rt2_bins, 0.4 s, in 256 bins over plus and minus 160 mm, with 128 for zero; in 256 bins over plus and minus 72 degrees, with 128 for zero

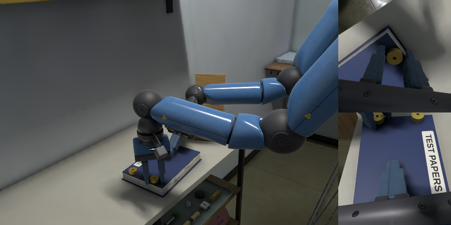R 584 105 849, 17 76 -62, 98 -14 10, 0. L 580 230 846, 0 0 -100, 86 52 0, 32. Base. Camera 271 812 1336, 36 -84 -41, -93 -38 -5

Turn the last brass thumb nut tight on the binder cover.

0 128 128 128 128 128 128 254 128 128 128 128 128 213 168 128 128 128
